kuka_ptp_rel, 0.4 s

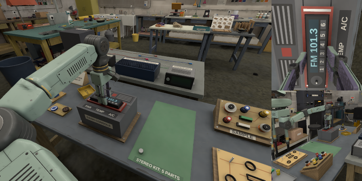R joints -83 106 77 88 75 103 87, 651 320 164, 0 0 -100, -100 9 0, 40. Torso joints 601. Base. Camera 240 28 544, 77 26 -58, 32 -95 0

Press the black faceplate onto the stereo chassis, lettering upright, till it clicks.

PTP_REL {A1 0.04, A2 -0.04, A3 0.04, A4 -0.12, A5 -0.06, A6 0.06, A7 0.04}
GRIP(54.7)
